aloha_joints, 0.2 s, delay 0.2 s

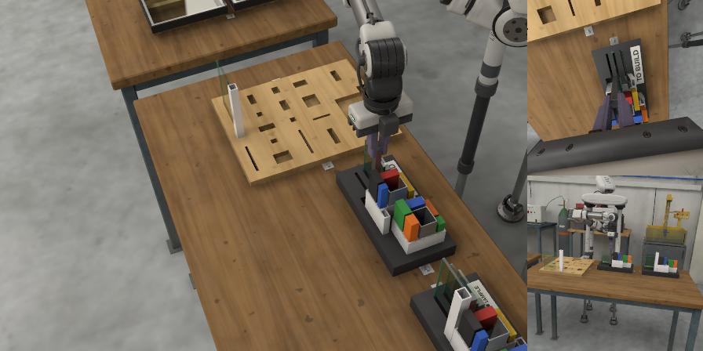R joints 46 107 -81 114 109 -91 -14, 663 101 157, 0 0 -100, -99 13 0, 12. Torso joints 628. Base. Camera 1192 811 1071, -25 -62 -74, -89 45 -8
[0.807, 1.875, -1.413, 1.982, 1.910, -1.587, -0.243, 0.10, 0.628, 0.000, 0.000, 0.000]

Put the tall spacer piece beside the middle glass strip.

[0.800, 1.873, -1.422, 1.983, 1.904, -1.581, -0.238, 0.00, 0.627, 0.000, 0.000, 0.000]
